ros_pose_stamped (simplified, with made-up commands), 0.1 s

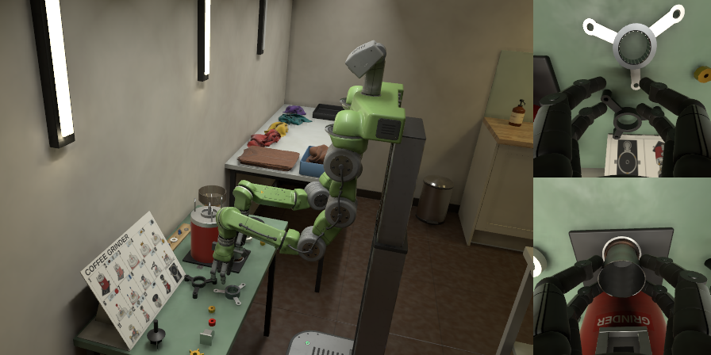R 478 2 799, 9 0 -100, 0 100 0, 43, tips 19 -30 146, 18 29 146, -18 29 146, -18 -30 147. L 471 205 788, 9 -1 -100, 0 100 -1, 39, tips 19 28 147, 18 -27 147, -18 -27 147, -18 27 147. Base. Camera 5 1536 1811, 21 -89 -40, -96 -26 7
right_pose: {position: {x: 0.4784, y: 0.0022, z: 0.7991}, orientation: {x: 0.002, y: 0.999, z: 0.002, w: 0.047}}
right_gripper: {position: 0.0426}
right_thumb: {thumb_x: 0.0187, thumb_y: -0.0299, thumb_z: 0.1462}
right_index: {index_x: 0.0184, index_y: 0.0287, index_z: 0.1462}
right_middle: {middle_x: -0.0184, middle_y: 0.0294, middle_z: 0.1463}
right_ring: {ring_x: -0.0184, ring_y: -0.0301, ring_z: 0.1465}
left_pose: {position: {x: 0.4707, y: 0.2046, z: 0.7878}, orientation: {x: -0.002, y: 0.999, z: -0.006, w: 0.044}}
left_gripper: {position: 0.0385}
left_thumb: {thumb_x: 0.0189, thumb_y: 0.0275, thumb_z: 0.1469}
left_index: {index_x: 0.0184, index_y: -0.0270, index_z: 0.1467}
left_middle: {middle_x: -0.0184, middle_y: -0.0273, middle_z: 0.1466}
left_ring: {ring_x: -0.0184, ring_y: 0.0272, ring_z: 0.1467}
base: {forward: 0.0000, left: 0.0000, turn_left: 0.000}

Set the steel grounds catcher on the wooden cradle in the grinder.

right_pose: {position: {x: 0.4783, y: 0.0022, z: 0.7992}, orientation: {x: 0.002, y: 0.999, z: 0.002, w: 0.047}}
right_gripper: {position: 0.0459}
right_thumb: {thumb_x: 0.0187, thumb_y: -0.0309, thumb_z: 0.1462}
right_index: {index_x: 0.0184, index_y: 0.0302, index_z: 0.1462}
right_middle: {middle_x: -0.0184, middle_y: 0.0308, middle_z: 0.1463}
right_ring: {ring_x: -0.0184, ring_y: -0.0312, ring_z: 0.1465}
left_pose: {position: {x: 0.4707, y: 0.2045, z: 0.7878}, orientation: {x: -0.002, y: 0.999, z: -0.006, w: 0.044}}
left_gripper: {position: 0.0386}
left_index: {index_x: 0.0184, index_y: -0.0276, index_z: 0.1469}
left_middle: {middle_x: -0.0184, middle_y: -0.0279, middle_z: 0.1468}
left_ring: {ring_x: -0.0184, ring_y: 0.0278, ring_z: 0.1469}
base: {forward: 0.0000, left: 0.0001, turn_left: 0.000}
